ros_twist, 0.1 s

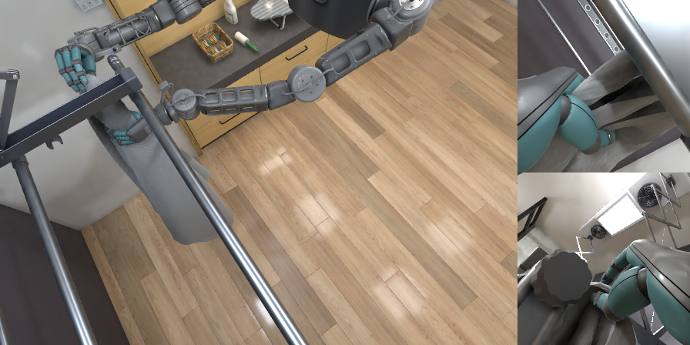R 754 -198 1692, 45 88 -17, 9 15 99, 0, tips 23 43 121, 20 63 123, 4 45 125, -11 42 119. L 776 -224 1529, 47 -88 0, -88 -47 0, 12, tips 15 -32 123, 20 -62 122, 3 -57 128, -12 -67 120. Base. Camera 813 449 2218, -25 -32 -92, -65 75 -8

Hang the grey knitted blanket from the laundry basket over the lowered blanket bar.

right_twist: {linear: {x: -0.002, y: -0.013, z: -0.040}, angular: {x: 0.00, y: 0.00, z: 0.00}}
right_gripper: {position: 0.000}
right_thumb: {thumb_x: 0.000, thumb_y: 0.000, thumb_z: 0.000}
right_index: {index_x: 0.000, index_y: 0.000, index_z: 0.000}
right_middle: {middle_x: 0.000, middle_y: 0.000, middle_z: 0.000}
right_ring: {ring_x: 0.000, ring_y: 0.000, ring_z: 0.000}
left_twist: {linear: {x: 0.000, y: 0.000, z: 0.000}, angular: {x: 0.00, y: 0.00, z: 0.00}}
left_gripper: {position: 0.000}
left_thumb: {thumb_x: 0.000, thumb_y: 0.000, thumb_z: 0.000}
left_index: {index_x: -0.001, index_y: 0.014, index_z: 0.001}
left_middle: {middle_x: 0.000, middle_y: 0.000, middle_z: 0.000}
left_ring: {ring_x: 0.000, ring_y: 0.012, ring_z: 0.003}
cmd_vel: {linear: {x: 0.000, y: 0.000}, angular: {z: 0.00}}
